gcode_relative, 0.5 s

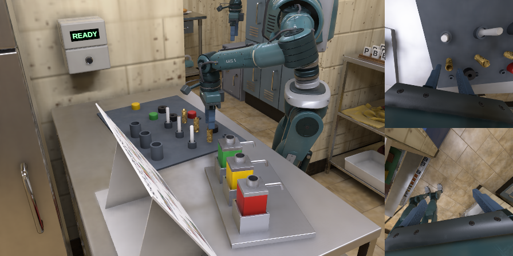R 332 -380 1088, 0 0 -100, 0 -100 0, 110. L 295 402 962, 0 -1 -100, 42 -91 1, 37. Base. Camera 74 1440 1475, 24 -86 -45, -97 -25 -2

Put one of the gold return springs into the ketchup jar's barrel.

T2 G91 G1 X0.6 Y0.4 Z-20.4
